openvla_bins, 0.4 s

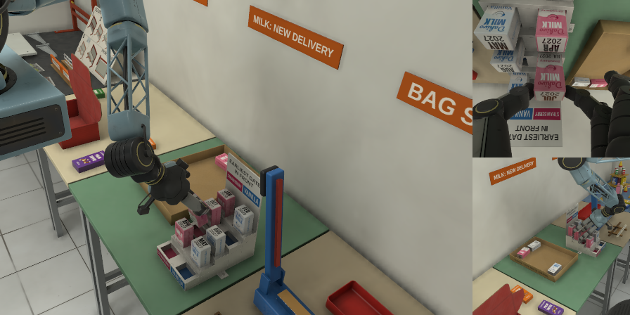R -110 117 1129, 45 42 79, -60 -51 61, 41, tips 0 -37 175, 30 94 176, 0 28 178, -30 95 176. Camera 925, 8 -82 -57

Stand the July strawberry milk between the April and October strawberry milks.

128 145 143 128 125 132 44 128 128 128 128 128 128 128 128 128 128 128 128
